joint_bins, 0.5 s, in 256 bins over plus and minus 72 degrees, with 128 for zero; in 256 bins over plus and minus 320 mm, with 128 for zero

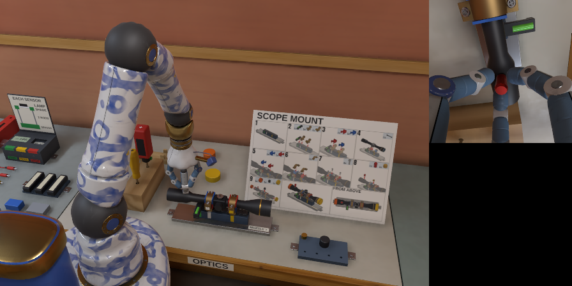R joints 35 19 24 131 -14 32 -139, 387 -77 120, 0 0 -100, -75 66 0, 18, tips 0 -16 146, 15 8 146, -15 9 147. Torso joints 576. Base. Camera -491 -384 915, 80 19 -57, 22 -98 -3

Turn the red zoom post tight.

128 128 128 128 128 128 128 13 128 131 128 126 127 128 127 128 128 128 128 128 128
